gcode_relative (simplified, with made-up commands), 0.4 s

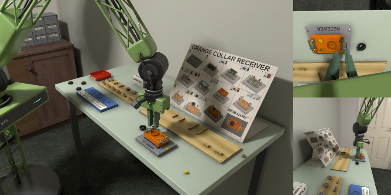R 820 41 866, 0 0 -100, -95 30 0, 16. Camera 1069 -729 1410, -30 84 -46, 94 33 -1

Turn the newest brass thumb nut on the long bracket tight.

G91 G1 X-0.1 Y0.0 Z0.0 A0.0 B-0.5 C35.3 S15.6
